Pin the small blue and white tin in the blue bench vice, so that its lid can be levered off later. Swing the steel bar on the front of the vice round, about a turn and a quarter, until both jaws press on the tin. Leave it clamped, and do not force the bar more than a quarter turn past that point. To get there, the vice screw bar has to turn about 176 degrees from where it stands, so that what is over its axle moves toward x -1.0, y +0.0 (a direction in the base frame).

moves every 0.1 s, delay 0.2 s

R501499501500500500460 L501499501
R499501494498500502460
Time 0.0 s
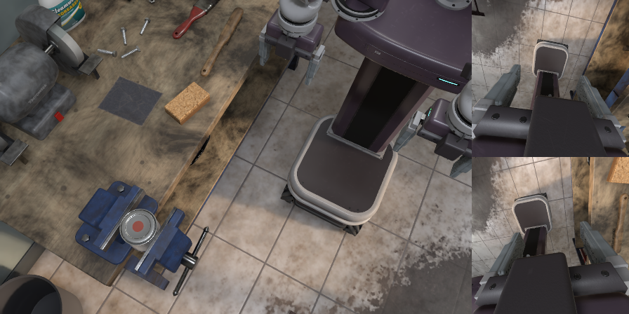C566 R528667376500600501412500548094e563564415 L587658321499600500412500548094e633568361

R495504483496500505460
R490506470493500509460
R486508459490500513460
R484509454488500514475
R484509452487500515500
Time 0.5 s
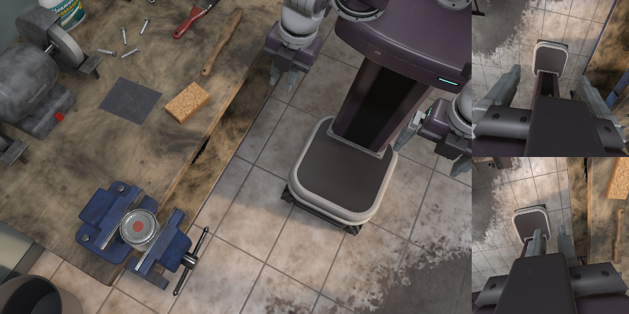C566 R523670364487599492412493548014e561565410 L587658321500600500412500548094e633568361

R485507452487500515500
R486507451487500515500
R487507451487500515500
R487506451487499515500
R486505451486499515500
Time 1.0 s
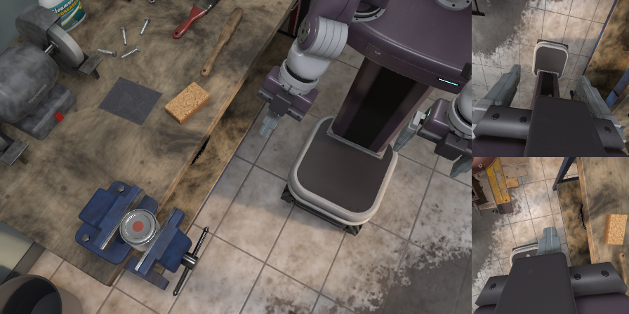C566 R514675337462588472416480551000e558573396 L587658321500600500412500548094e633568361

R486505452486499515500
R485506453487500515500
R483506454487500515500
R483506456487499515500
R482507461488499514500
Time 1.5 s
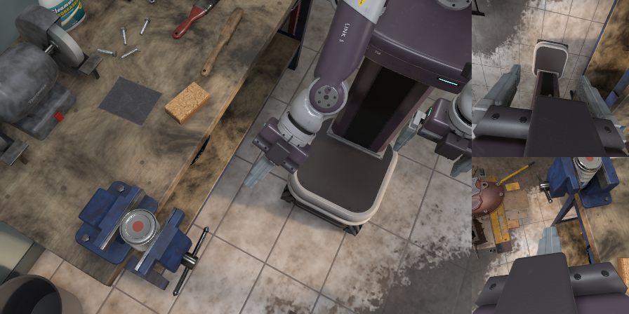C566 R505680311441567455423470556000e559595386 L587658321499600500412500548094e633568361

R484506470489499511500
R487505480492499509500
R491502490495500506500
hold
R500498500
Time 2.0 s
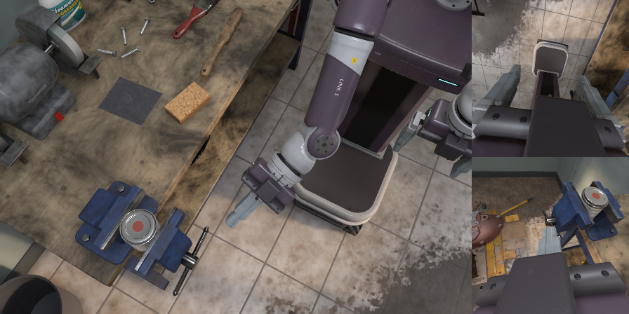C566 R497684297431549446428465560000e557612380 L587658321499600500412500548094e633568361

hold
hold
hold
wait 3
R493503500502504500500
R484508498504507500500
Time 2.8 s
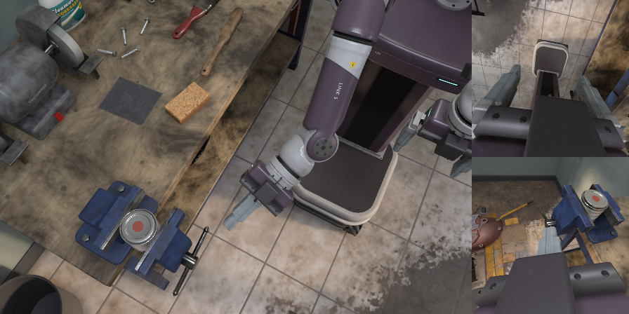C566 R496684297431547446429465560000e557614380 L587658321500600500412500548094e633568361

R476515494504505500500
R471519491
R474523494
R482524498
R493520503
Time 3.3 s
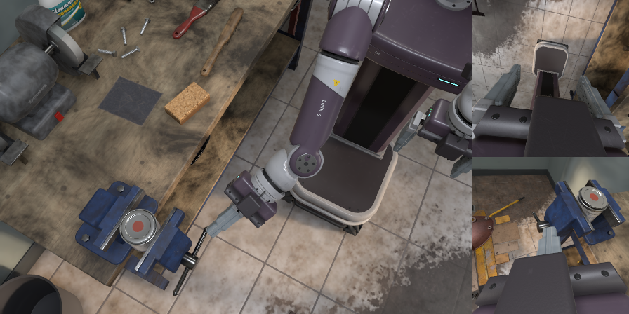C566 R485692294427550453433462563000e550622372 L587658321499600500412500548094e633568361

R501518508
R505520511
R506525511
R505534510
R502537504e497526494 Le499501498
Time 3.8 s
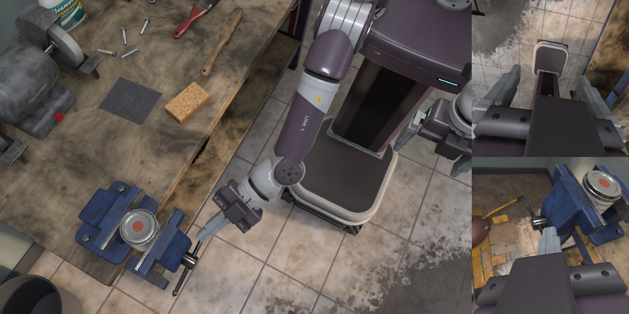C566 R483703296427549452433462564000e549632372 L587658321499600500412500548094e633568361

R497536496
R492532488
R487526482
R485519478
R486511479
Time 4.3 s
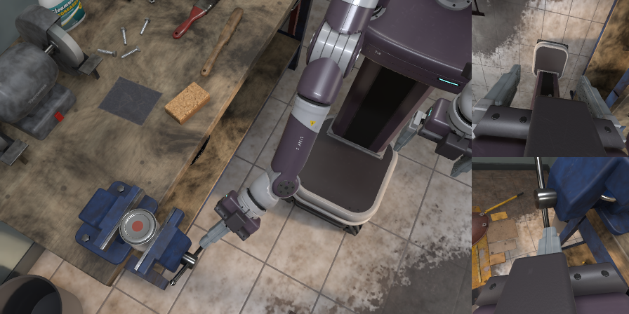C566 R481721293427549453433462564000e546648367 L587658321499600500412500548094e633568361

R490506483
R501501491
R513496498
R521484496
R522474491
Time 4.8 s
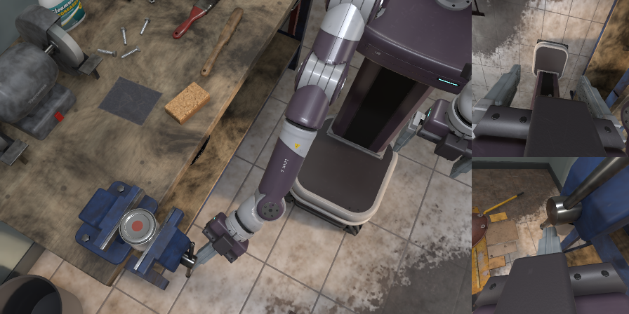C566 R477726285427550453433462563000e545654363 L586658321500600500412500548094e633568361

R514465485
R504460483
R494458484
R486458487
R479461493
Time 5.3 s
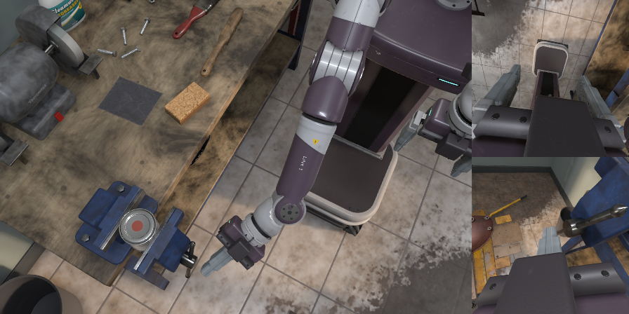C566 R484710278427549452433462563000e548641359 L587658321499600500412500548094e633568361

R476468500
R479478508
R486488515
R497494518
R507497519
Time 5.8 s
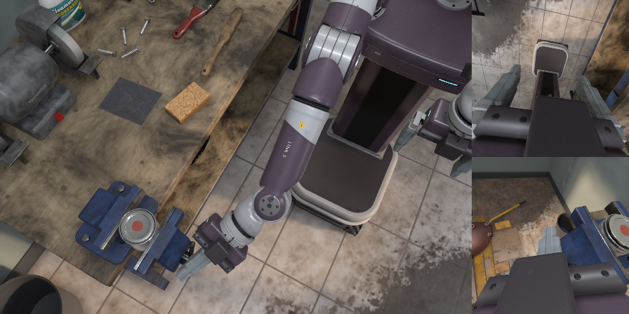C566 R472694277427550453433462563000e542632361 L587658321500600500412500548094e633568361

R513500522e506485511 Le499501498
R516503524
R516507523
R513508519
R509508514
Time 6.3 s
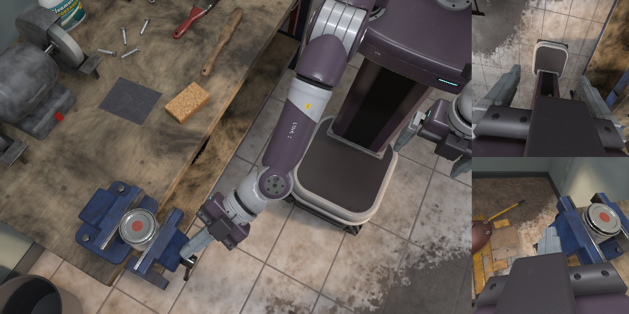C566 R477694288427549452433462563000e546625367 L587658321500600500412500548094e633568361

R507508511
R506506509
R506505507
R505504506
R504504506
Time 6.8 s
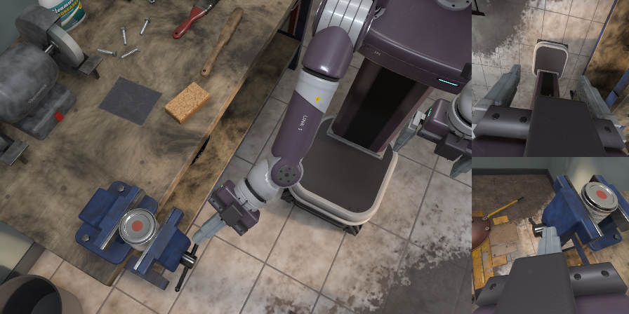C566 R481698293427550452433462563000e548625370 L587658321500600500412500548094e633568361

hold
hold
hold
R501500502
hold
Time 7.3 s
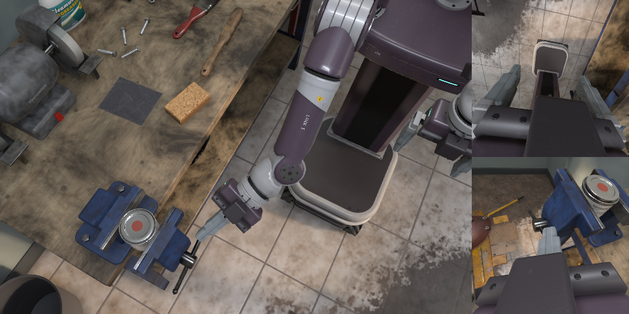C566 R482699295427549452433462563000e548626371 L587658321499600500412500548094e633568361

hold
R506494504
R513488506500500499540
R523481507499498498540
R531478508499496497540
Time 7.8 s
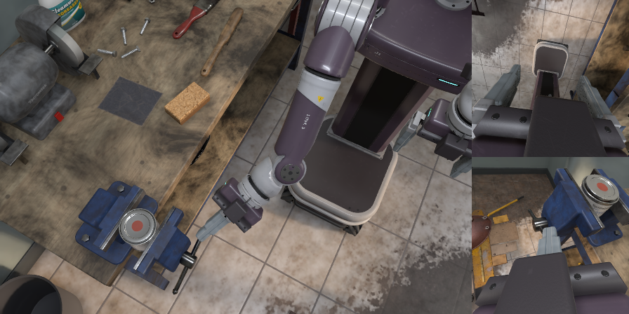C566 R484698295427550452432462563000e550623372 L587658321500600500412500548094e633568361

R538478507499495496540
R541479506499495496540
R543481505500495496522
R542483504500495496500
R535486503499495496500
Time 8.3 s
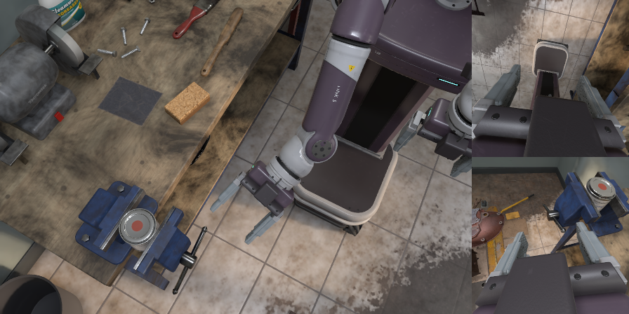C566 R502687299435553446425467558093e559609381 L587658321500600500412500548094e633568361

R526489502499495496500
R515493500
hold
hold
R500499501
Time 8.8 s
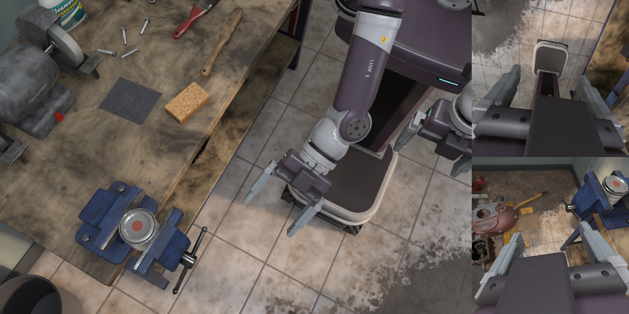C566 R516682300442556441420472553094e564604385 L587658321499600500412500548094e633568361

hold
hold
hold
hold
hold
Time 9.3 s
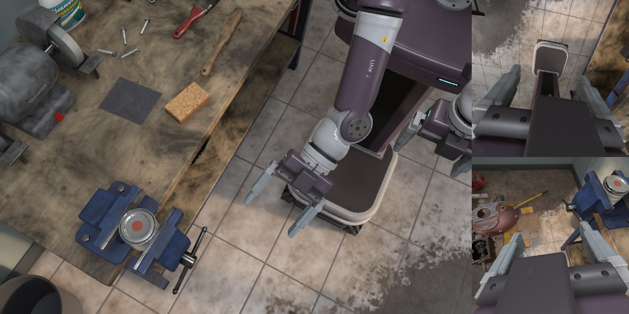C566 R516682300442556441420472553094e564604385 L587658321499600500412500548094e633568361

hold
hold
hold
hold
hold
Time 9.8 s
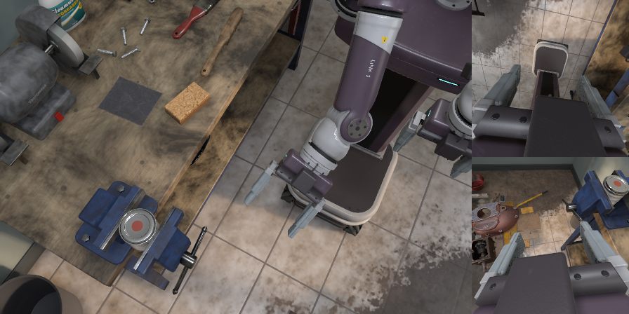C566 R516682299442556441420472553094e564604385 L587658321499600500412500548094e633568361

hold
hold
hold
hold
hold
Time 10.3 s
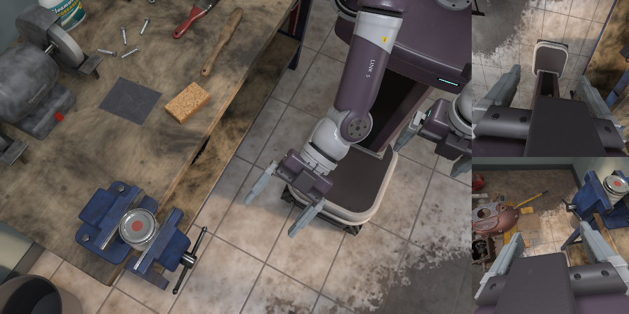C566 R516682299442556441420472553094e564604385 L587658321499600500412500548094e633568361

done
